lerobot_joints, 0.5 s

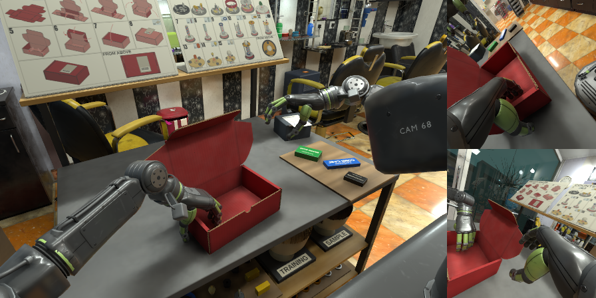R joints 104 66 -88 91 140 -46 -28, 529 -213 1053, 15 58 -80, 63 57 53, 60, tips 15 9 124, 21 84 126, 4 84 126, -13 85 122, -28 87 109. L joints 91 44 -85 102 108 -63 -29, 449 88 878, 1 2 -100, -11 99 2, 72, tips 15 -4 124, 21 -89 126, 4 -92 125, -13 -90 122, -27 -91 109. Torso joints 280. Base. Camera 11 252 1366, 77 -41 -49, -49 -87 -3
{"right_j1.pos": 103.6, "right_j2.pos": 65.9, "right_j3.pos": -87.5, "right_j4.pos": 91.3, "right_j5.pos": 140.2, "right_j6.pos": -45.9, "right_j7.pos": -27.8, "right_grip.pos": 62, "right_thumb_x.pos": 14.8, "right_thumb_y.pos": 9.3, "right_thumb_z.pos": 124.5, "right_index_x.pos": 21.2, "right_index_y.pos": 84.2, "right_index_z.pos": 125.7, "right_middle_x.pos": 3.9, "right_middle_y.pos": 84.3, "right_middle_z.pos": 125.5, "right_ring_x.pos": -12.6, "right_ring_y.pos": 85.1, "right_ring_z.pos": 121.6, "right_little_x.pos": -27.6, "right_little_y.pos": 87.0, "right_little_z.pos": 109.2, "left_j1.pos": 91.3, "left_j2.pos": 44.4, "left_j3.pos": -84.8, "left_j4.pos": 102.2, "left_j5.pos": 108.5, "left_j6.pos": -63.3, "left_j7.pos": -29.1, "left_grip.pos": 75, "left_thumb_x.pos": 14.9, "left_thumb_y.pos": -3.8, "left_thumb_z.pos": 124.0, "left_index_x.pos": 20.9, "left_index_y.pos": -89.1, "left_index_z.pos": 125.6, "left_middle_x.pos": 3.8, "left_middle_y.pos": -91.6, "left_middle_z.pos": 125.3, "left_ring_x.pos": -12.6, "left_ring_y.pos": -90.1, "left_ring_z.pos": 121.9, "left_little_x.pos": -27.4, "left_little_y.pos": -91.2, "left_little_z.pos": 108.5, "t1.pos": 280.2, "forward.pos": 0.0, "left.pos": 0.0, "turn_left.pos": 0.0}

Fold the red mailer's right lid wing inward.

{"right_j1.pos": 90.2, "right_j2.pos": 47.6, "right_j3.pos": -73.7, "right_j4.pos": 54.3, "right_j5.pos": 143.0, "right_j6.pos": -74.5, "right_j7.pos": -43.1, "right_grip.pos": 62, "right_thumb_x.pos": 14.7, "right_thumb_y.pos": 9.6, "right_thumb_z.pos": 124.5, "right_index_x.pos": 21.1, "right_index_y.pos": 83.6, "right_index_z.pos": 125.7, "right_middle_x.pos": 4.0, "right_middle_y.pos": 84.7, "right_middle_z.pos": 124.7, "right_ring_x.pos": -12.8, "right_ring_y.pos": 85.0, "right_ring_z.pos": 121.4, "right_little_x.pos": -27.6, "right_little_y.pos": 86.4, "right_little_z.pos": 109.2, "left_j1.pos": 90.8, "left_j2.pos": 43.8, "left_j3.pos": -86.0, "left_j4.pos": 101.8, "left_j5.pos": 107.5, "left_j6.pos": -63.7, "left_j7.pos": -28.8, "left_grip.pos": 75, "left_thumb_x.pos": 15.0, "left_thumb_y.pos": -3.9, "left_thumb_z.pos": 124.0, "left_index_x.pos": 20.9, "left_index_y.pos": -89.1, "left_index_z.pos": 125.6, "left_middle_x.pos": 4.0, "left_middle_y.pos": -91.3, "left_middle_z.pos": 127.4, "left_ring_x.pos": -12.5, "left_ring_y.pos": -89.4, "left_ring_z.pos": 121.8, "left_little_x.pos": -27.4, "left_little_y.pos": -91.9, "left_little_z.pos": 108.5, "t1.pos": 282.9, "forward.pos": -0.1, "left.pos": 0.0, "turn_left.pos": 0.0}
